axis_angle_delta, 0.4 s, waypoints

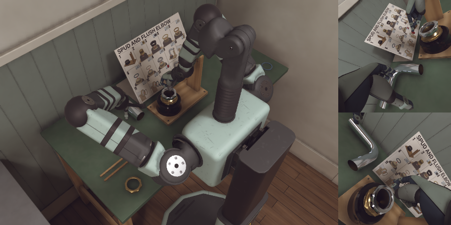R 457 -177 929, -5 -2 -100, 100 -7 -4, 0, tips 27 66 79, 24 90 104, 5 33 54, -8 31 50. L 493 54 947, 0 0 -100, -82 58 0, 76, tips 13 5 105, 18 -84 105, 3 -84 105, -10 -84 102. Base. Camera -239 533 2013, 43 -44 -79, -72 -70 0

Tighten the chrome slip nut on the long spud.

right position: 1.5 -1.3 0.0; rotation: -0.14 0.30 0.94 26.9; thumb: 0.1 0.0 0.0; index: 0.1 0.3 -0.2; middle: 0.0 0.0 -0.1; ring: 0.0 0.0 0.0
left position: 0.0 -0.1 0.0; rotation: 1.00 -0.05 -0.04 0.1; thumb: 0.0 0.0 0.0; index: 0.0 0.0 0.0; middle: 0.0 0.0 0.0; ring: 0.0 0.0 0.0
base: 0.0 0.0 0.0
